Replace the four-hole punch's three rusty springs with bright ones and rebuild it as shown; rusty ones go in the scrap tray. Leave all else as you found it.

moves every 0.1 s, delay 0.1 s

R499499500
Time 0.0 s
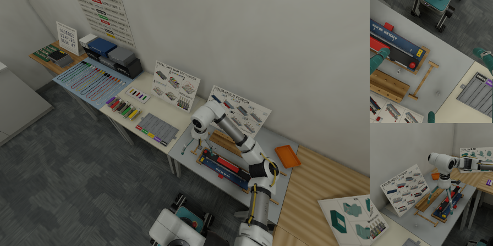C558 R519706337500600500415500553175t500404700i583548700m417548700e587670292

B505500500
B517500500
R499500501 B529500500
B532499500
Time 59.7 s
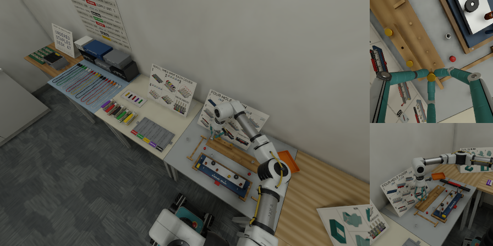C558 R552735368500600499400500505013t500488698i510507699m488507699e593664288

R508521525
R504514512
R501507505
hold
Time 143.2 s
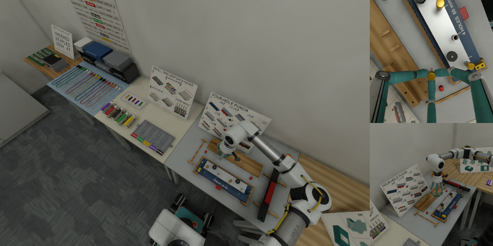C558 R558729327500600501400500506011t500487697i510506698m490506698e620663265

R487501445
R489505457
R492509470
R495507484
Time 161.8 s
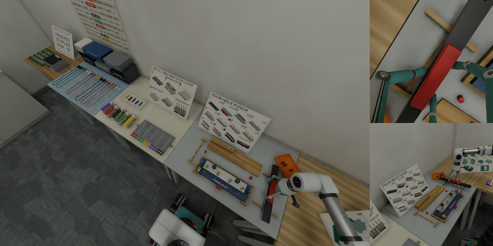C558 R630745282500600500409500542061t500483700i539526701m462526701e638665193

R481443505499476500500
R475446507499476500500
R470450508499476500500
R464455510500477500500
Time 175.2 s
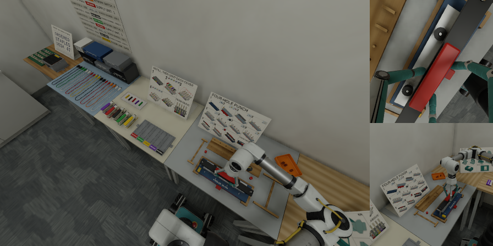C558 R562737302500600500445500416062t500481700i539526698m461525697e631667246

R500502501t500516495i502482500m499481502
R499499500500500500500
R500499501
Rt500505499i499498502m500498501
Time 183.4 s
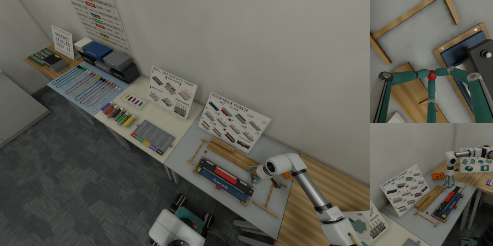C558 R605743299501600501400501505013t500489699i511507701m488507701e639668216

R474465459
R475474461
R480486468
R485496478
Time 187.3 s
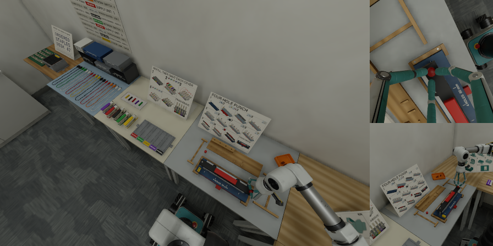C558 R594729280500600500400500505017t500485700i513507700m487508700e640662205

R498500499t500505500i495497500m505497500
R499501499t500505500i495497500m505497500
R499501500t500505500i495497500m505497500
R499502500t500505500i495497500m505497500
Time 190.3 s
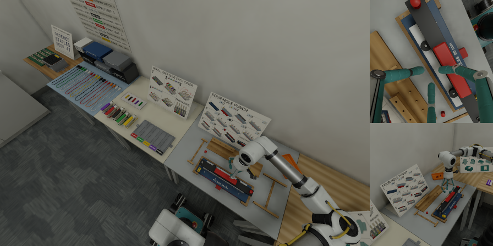C558 R571730309500600499400500505032t500477699i520511699m481511699e631664246

R458520550
R458521550
R458523550
R458524550
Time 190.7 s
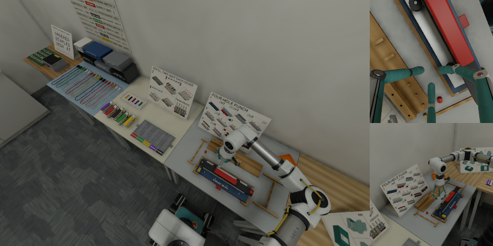C558 R557737326500600499400500505032t500477699i520511699m481511699e620668264

R460526548
R463527544
R469526537
R477524526
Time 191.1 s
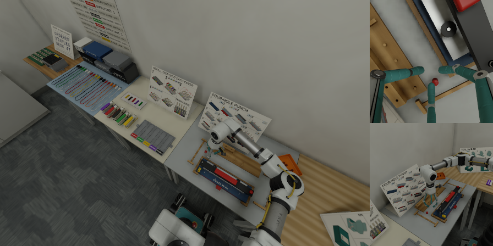C558 R544746342500600499400500505032t500477699i520511699m481511699e605672279

R486517516
R493509507
hold
hold
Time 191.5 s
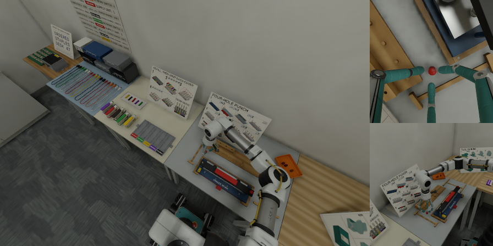C558 R539753349500600499400501505032t500477699i520511699m481511699e598676283

hold
hold
R499504499
R499509498
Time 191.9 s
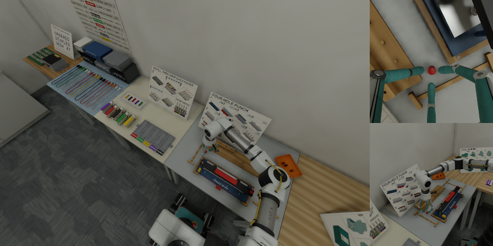C558 R539753349500600500400500505032t500477699i520511699m481511699e598676283

R499514498
R499515498
R499511499
hold
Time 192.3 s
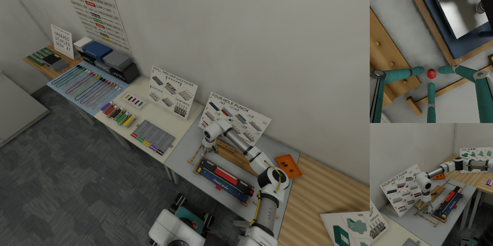C558 R539758349500600500400500505032t500477699i520511699m481511699e598678283

hold
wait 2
Rt500508501i492495500m508495500
hold
Rt500509500i491495500m508495500
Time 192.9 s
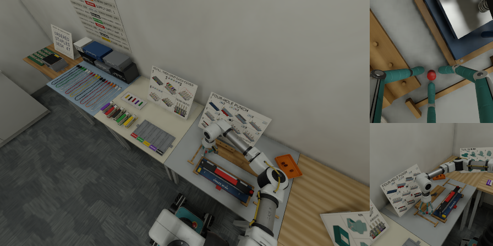C558 R539759349500600500400500505029t500479699i518510699m482510699e598679283

Rt500505500
Rt500506499i495498500m504498500
Rt500508499i493496499m507496499
Rt500511498i491495498m509495498
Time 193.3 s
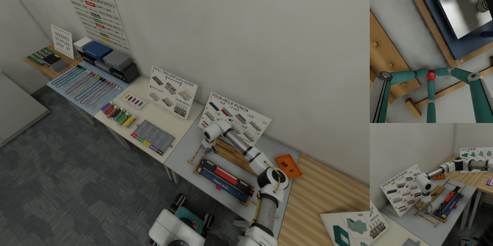C558 R539759349500600500400500505015t500486700i512507700m488507700e598679283

Rt500512497i489493497m512493497
Rt500512495i488491495m513491494
hold
hold
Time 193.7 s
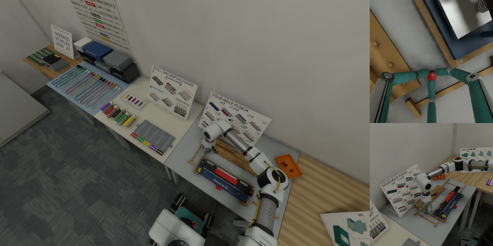C558 R539759349500600500400500505013t500489700i511507701m489508701e598679283

hold
hold
R499493499
R498484498
R497471495
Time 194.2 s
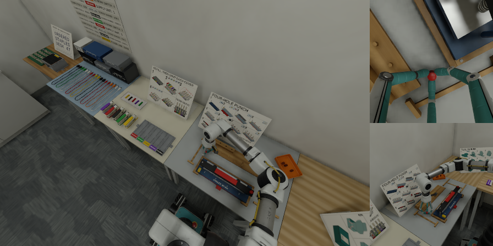C558 R539759349500600500400500505013t500489700i511507701m489508700e598679283

R495460489
R492452480
R488449471
R485451463
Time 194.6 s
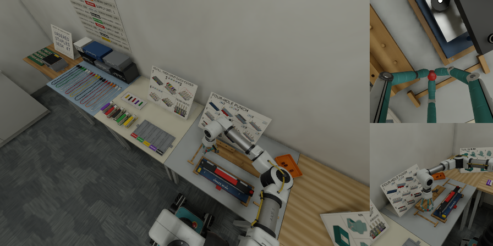C558 R538749347500600500400500505013t500489700i512507701m489508700e600673282

R483456456e513477493
R482465454e511483493
R483474455
R485487464
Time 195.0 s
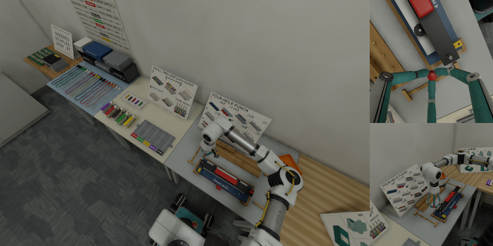C558 R533733334500600501400500505013t500489700i512507701m489508700e604665280

R490497475
R494502486
hold
hold
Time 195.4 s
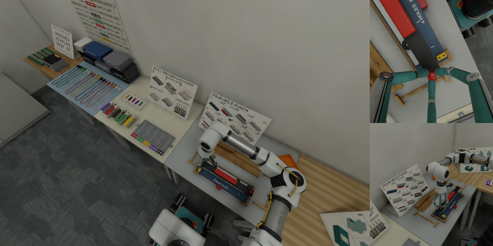C558 R529730323500600500400500505013t500489700i512507701m489508700e606665280

hold
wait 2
R499501500
R500504500
R500505500
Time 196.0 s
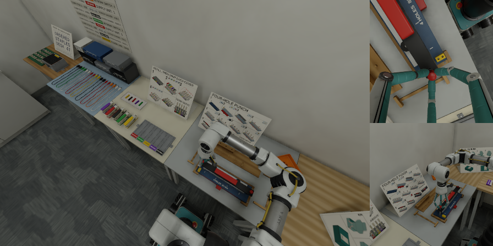C558 R529730322500600500400500505013t500489700i512507701m489508700e606665280

R500505500
R499504500
R498504500
R498504500
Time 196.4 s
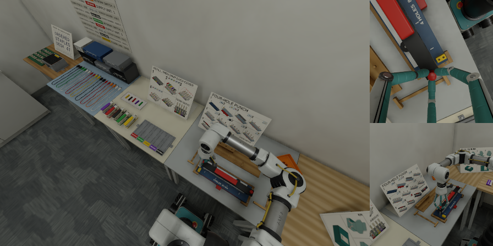C558 R529732322500600500400500505013t500489700i512507701m489508700e606667279

R499505500
hold
hold
hold
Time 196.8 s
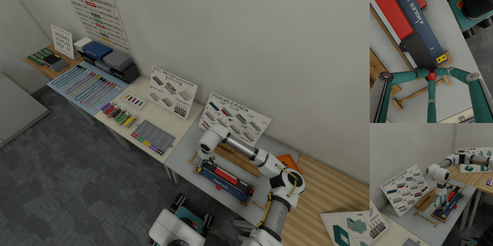C558 R529733322500600500400500505013t500489700i512507701m489507700e606667279

hold
R498500499t500501500i499499499m501499499
Rt500501500i499500500m500499500
Rt500499500i501500500m499500500
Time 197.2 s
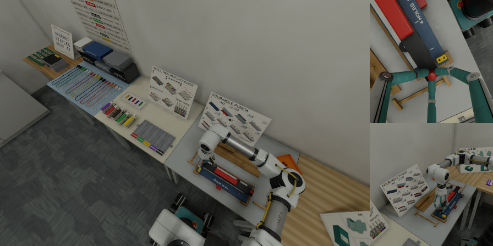C558 R529734322500600500400500505013t500489700i512507701m488508700e606668279

R499499500t500499499i501500500m499501500
R499496500t500498500i502501500m499501500
R499492500t500498500i502502500m498501500
R498488500t500494500i505503499m496502499
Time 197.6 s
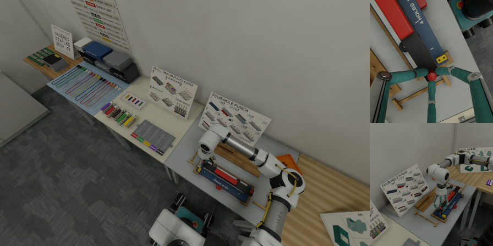C558 R529734322500600500400500505017t500486700i514507701m487509700e606667279

R497486499t500496500i503502499m497501499
hold
R498494500
Ri499500500
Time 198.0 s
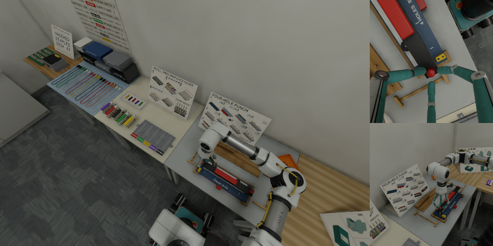C558 R529730322500600500400500505026t500481700i517510700m483510700e606665280

hold
hold
Rt500504500i496498500m502498500
R499498500t500506500i495497500m504497500
Rt500506500i495497500m504497500
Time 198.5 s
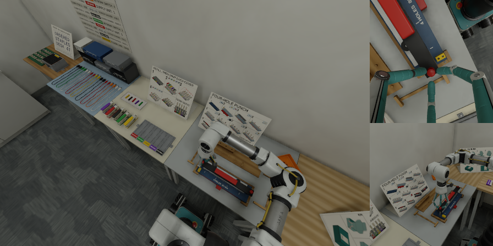C558 R529729322500600500400500505022t500484700i515509700m484509700e606665280

R498499499t500506500i494496500m505498500
R498501499t500506500i495497500m505498500
Rt500506500i494497500m505498500
R499501500t500506500i494497500m504497500
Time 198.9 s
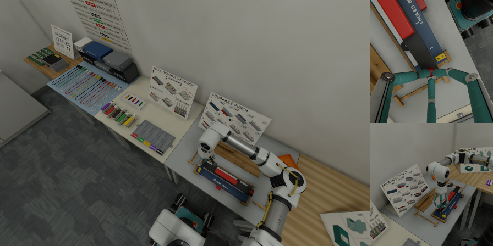C558 R529730322500600500400500505006t500492700i508505700m490506700e606665280

R499502500t500505500i495497500m504497500
R499503500i496497499m504497500
R499505500m505497500
R499505500t500507497i491494496m506496497
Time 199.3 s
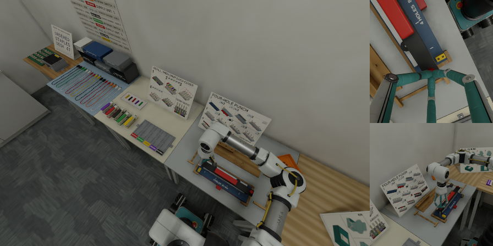C558 R529730322500600500400500505000t500495701i505504701m494504700e606666280

R499507500t500510496i488492494m510494495
hold
R498505500i488492495m509495496
R498500500
R498495500
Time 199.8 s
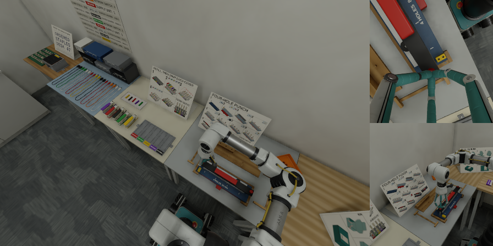C558 R529731323500600500400500505000t500495700i505504700m494504700e606666280

R498494500
hold
Rt500510496i487492494m510494495
Rt500511496i486491494m512493495
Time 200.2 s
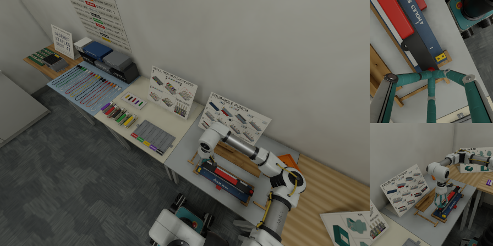C558 R529730322500600500400500505000t500496700i504504700m495503699e605665280

Rt500512495i485490493m513492494
Rt500513495i483489492m514491494
R499495499t500509496i487491494m511494495
R499488499t500492499i503500498m496502499
R503478496t500473500i522511499m479512500
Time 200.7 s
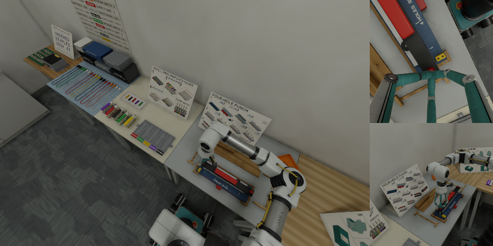C558 R529729322500600500400500505000t500496699i504504700m495503699e606665280

R510469489t500469501i528515500m474515501
R520463480i523513501
R530462470t500492500e532468470
R538465463e538467460
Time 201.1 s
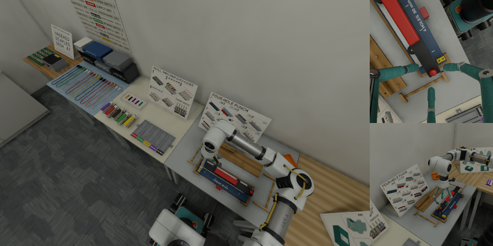C558 R533719318500600500400500505058t500465700i530517700m470517700e609661277

R542468459
R544471457
R545474457e538478442
R546476456e536479437
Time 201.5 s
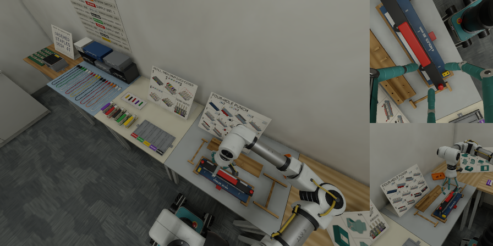C558 R548708305500600501400500505060t500464700i531518700m469518700e622651263

R546478455e534484432
R546480455
R547482455
R546485456
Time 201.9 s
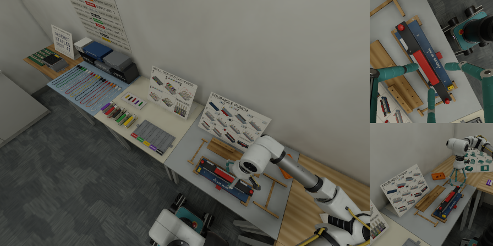C558 R564701290500600501400500505060t500464700i531518700m469518700e633645241

R544489457
R537495463
R527501472
R517504482
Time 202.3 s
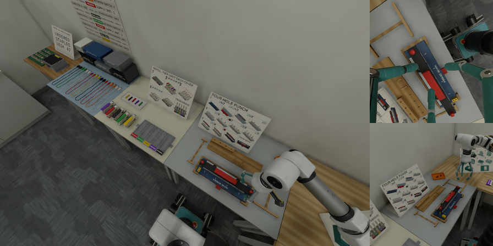C558 R578698277500600500400500505060t500464700i531518700m469518700e639647219

hold
hold
hold
hold
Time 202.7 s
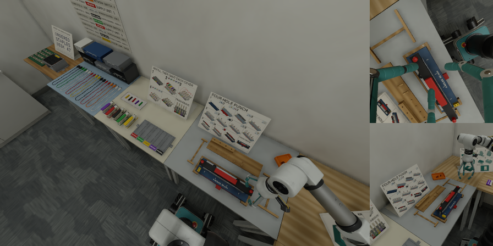C558 R581699274500600500400500505060t500464700i531518700m469518700e639649211

hold
hold
hold
hold
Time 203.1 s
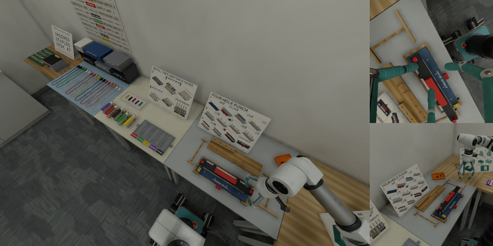C558 R581699274500600500400500505060t500464700i531518700m469518700e639649211

hold
hold
hold
hold
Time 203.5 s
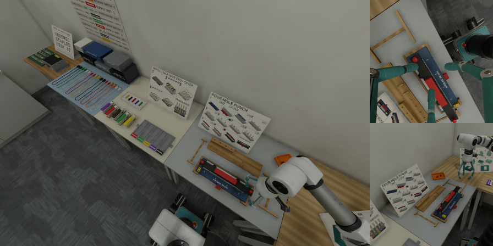C558 R582699274500600500400500505060t500464700i531518700m469518700e639649211

done
